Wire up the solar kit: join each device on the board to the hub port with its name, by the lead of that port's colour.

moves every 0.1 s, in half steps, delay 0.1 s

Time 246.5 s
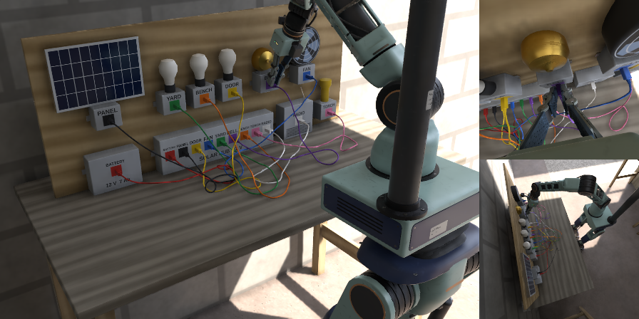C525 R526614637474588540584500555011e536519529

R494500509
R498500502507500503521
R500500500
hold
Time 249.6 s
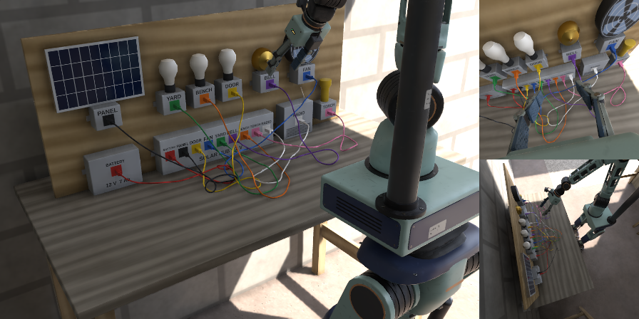C525 R531593599465577554584500555080e588494494

done
